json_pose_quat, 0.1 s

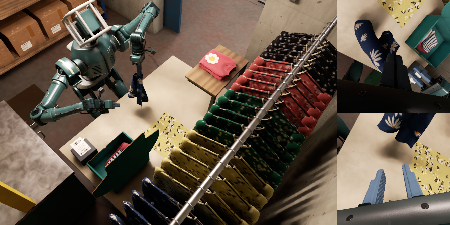R 404 -164 268, 3 68 -73, 79 43 44, 30. L 418 38 400, 24 -26 -93, 45 -82 35, 2. Base. Camera 1166 -603 1501, -34 42 -84, 75 66 3
{"right": {"position": [0.404, -0.164, 0.268], "rotation": [0.148, -0.412, -0.833, -0.338], "gripper": 0.030}, "left": {"position": [0.418, 0.038, 0.400], "rotation": [0.160, 0.951, 0.250, 0.085], "gripper": 0.002}, "base": [0.000, 0.000, 0.000]}

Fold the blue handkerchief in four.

{"right": {"position": [0.405, -0.164, 0.260], "rotation": [0.169, -0.454, -0.806, -0.340]}, "left": {"position": [0.419, 0.037, 0.402], "rotation": [0.141, 0.934, 0.318, 0.082], "gripper": 0.000}}
